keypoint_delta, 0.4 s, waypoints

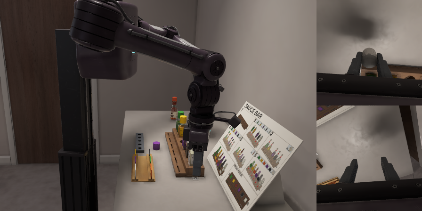R 121 374 706, 0 100 0, -25 0 -97, 50. L 246 447 1388, 1 100 0, 8 0 -100, 30. Base. Camera 1432, 1 27 96, 100 -3 0

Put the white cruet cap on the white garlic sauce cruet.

R500500499500501501500501501 L466462357502500530497500468 B500500500
